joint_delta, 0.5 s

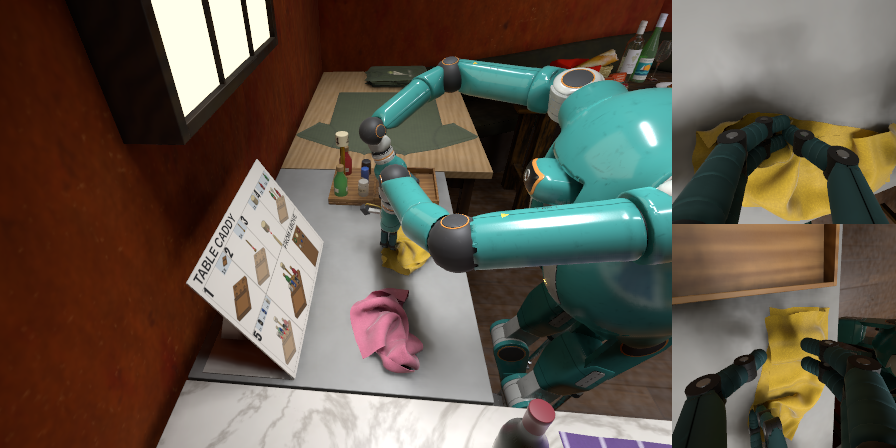R joints 88 61 -83 91 109 -89 -130, 418 -230 69, -41 3 -91, -91 7 41, 36, tips 0 -27 146, 12 25 146, -12 26 146. L joints 89 20 -79 78 -98 69 -29, 454 -103 17, -1 -21 -98, -25 -95 21, 0, tips 0 7 145, 12 -2 146, -12 -3 145. Torso joints 463. Base. Camera 484 719 711, 11 -78 -61, -99 -11 -4

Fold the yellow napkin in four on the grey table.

R477471480481475521451499t500501500i500500500m500499500 L499500497500496499500500t500487493i500509495m500510495 T499
